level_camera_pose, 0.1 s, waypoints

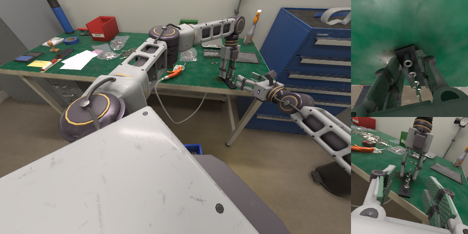R 337 367 518, -28 24 93, 96 0 29, 64. L 297 431 667, 8 97 -25, 96 -1 29, 36. Camera 465, 0 78 62, 100 0 0
R584592380472524593596500529064 L574608417508597475596499529036

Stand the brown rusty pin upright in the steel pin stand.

L574608417508597476596499529038
